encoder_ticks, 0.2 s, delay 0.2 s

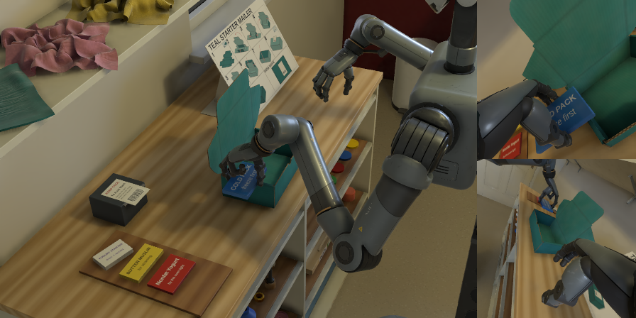R joints -8 44 15 133 76 -85 -27, 439 -289 160, 6 6 -100, 60 80 8, 63, tips 17 7 124, 27 86 125, 6 87 124, -16 87 121. L joints 13 22 -26 123 5 -93 37, 532 155 125, 1 1 -100, -100 -3 -1, 70, tips 17 -5 125, 28 -92 125, 6 -92 125, -13 -42 57. Torso joints 738. Base. Camera -134 1408 1248, 38 -70 -60, -89 -45 -5
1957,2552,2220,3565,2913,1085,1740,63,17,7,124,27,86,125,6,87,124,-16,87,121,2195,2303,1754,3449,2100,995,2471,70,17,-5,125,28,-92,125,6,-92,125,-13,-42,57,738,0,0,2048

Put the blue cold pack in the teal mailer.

1958,2552,2221,3566,2915,1084,1741,64,17,7,124,27,87,125,6,87,124,-16,87,121,2315,2190,1606,3321,2008,961,2593,56,17,-17,125,28,-88,126,6,-84,124,-13,-41,58,738,0,0,2048
